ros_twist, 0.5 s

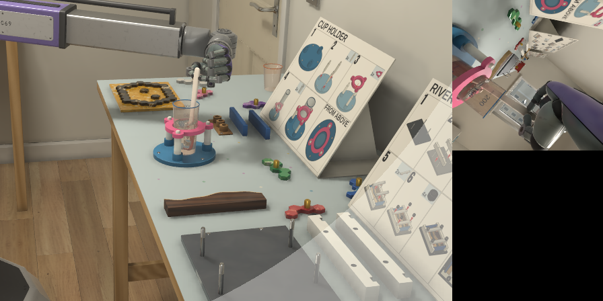R 734 -285 189, -69 -72 -2, 72 -69 0, 0, tips 17 37 104, 19 58 104, 7 33 70, -8 29 64, -17 31 56. Base. Camera 817 -1889 659, 0 93 -37, 100 2 4

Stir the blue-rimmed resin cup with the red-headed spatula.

twist: {linear: {x: -0.065, y: -0.030, z: 0.001}, angular: {x: 0.00, y: 0.00, z: 0.00}}
gripper: {position: 0.000}
thumb: {thumb_x: 0.000, thumb_y: 0.000, thumb_z: 0.000}
index: {index_x: 0.000, index_y: 0.000, index_z: 0.000}
middle: {middle_x: 0.000, middle_y: 0.000, middle_z: 0.000}
ring: {ring_x: 0.000, ring_y: 0.000, ring_z: 0.000}
little: {little_x: 0.000, little_y: 0.000, little_z: 0.000}
cmd_vel: {linear: {x: 0.000, y: 0.000}, angular: {z: 0.000}}
